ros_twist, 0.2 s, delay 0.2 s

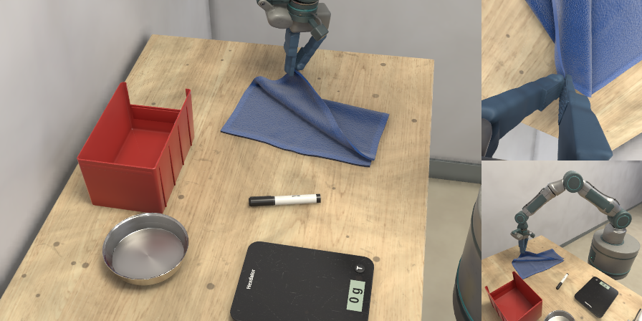R 691 79 957, 4 13 -99, 32 94 13, 0. Camera -342 812 1867, 63 -36 -68, -53 -85 -5

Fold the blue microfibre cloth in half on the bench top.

twist: {linear: {x: -0.005, y: 0.046, z: 0.047}, angular: {x: -0.08, y: -0.09, z: 0.28}}
gripper: {position: 0.000}
